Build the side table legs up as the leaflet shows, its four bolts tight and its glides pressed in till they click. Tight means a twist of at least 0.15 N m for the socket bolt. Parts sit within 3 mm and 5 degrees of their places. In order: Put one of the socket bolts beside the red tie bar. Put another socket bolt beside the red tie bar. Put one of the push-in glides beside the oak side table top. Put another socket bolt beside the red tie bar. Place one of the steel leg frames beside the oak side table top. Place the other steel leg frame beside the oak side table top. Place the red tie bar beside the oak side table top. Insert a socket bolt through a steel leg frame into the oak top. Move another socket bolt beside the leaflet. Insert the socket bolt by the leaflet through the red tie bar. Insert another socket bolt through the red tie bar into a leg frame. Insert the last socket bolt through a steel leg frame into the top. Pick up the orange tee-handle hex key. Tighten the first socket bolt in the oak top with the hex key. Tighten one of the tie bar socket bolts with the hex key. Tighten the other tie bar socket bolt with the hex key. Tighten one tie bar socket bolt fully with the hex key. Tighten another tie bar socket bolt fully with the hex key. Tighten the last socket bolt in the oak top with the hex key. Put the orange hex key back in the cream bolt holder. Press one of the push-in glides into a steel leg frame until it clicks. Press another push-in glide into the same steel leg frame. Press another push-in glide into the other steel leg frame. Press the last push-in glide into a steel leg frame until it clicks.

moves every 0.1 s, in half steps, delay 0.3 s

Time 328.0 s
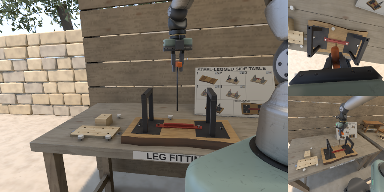C513 R534519441500600500597500524019e559421364

R494502499500404500500
R496502500501404498500
R495500497501406498500
R494500499500406500500e520504509
R494502499502404501500
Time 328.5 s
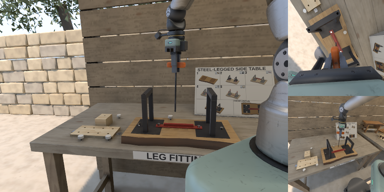C513 R532520441499600500539500592019e563422365

R496502500502404501500
R494502499500404500500
R494502499500404500500
R496502500500406500500
R494502499500406500500
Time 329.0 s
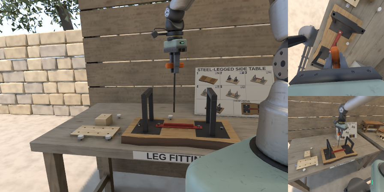C513 R531521440499600500450499586019e568423367

R483506502500404500500
R471512507502404501500
R457520513502408501500
R449524516500414500500
R449530516500430500500
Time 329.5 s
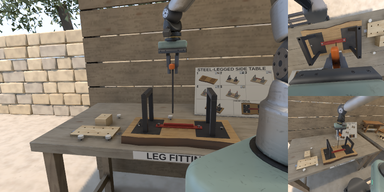C513 R528522440500600500401500512019e572425372

R453532516502448501500
R469530511502466501500
R484524505500482500500
R495514502500494500500e504512514
R499508502e510510510
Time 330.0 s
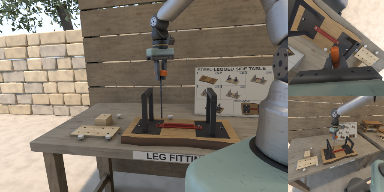C513 R515530445499600500415499447019e570434384

R500504500e508504506
hold
hold
hold
R503504499
